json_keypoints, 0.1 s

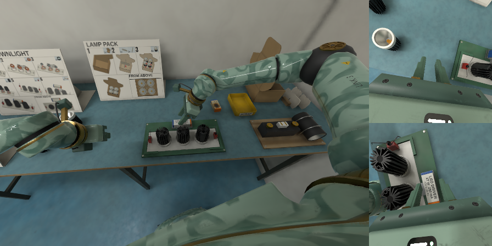R 517 -131 63, 13 44 -89, 96 -29 0, 44. L 484 177 120, 50 -10 -86, -20 -98 0, 24. Base. Camera 164 -25 501, 58 -20 -79, -33 -94 0
{"right": {"points": [501.2, -184.1, 169.1, 486.6, -121.9, 62.6, 548.0, -140.5, 62.6]}, "left": {"points": [424.2, 189.4, 223.6, 479.5, 155.8, 120.1, 488.3, 199.1, 120.2]}, "base": [0.0, 0.0, 0.000]}

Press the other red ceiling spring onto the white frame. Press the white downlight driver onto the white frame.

{"right": {"points": [516.3, -188.4, 199.5, 510.4, -124.1, 93.4, 569.2, -149.6, 94.1]}, "left": {"points": [424.0, 189.2, 223.3, 479.3, 155.7, 119.9, 488.1, 199.0, 120.0]}}
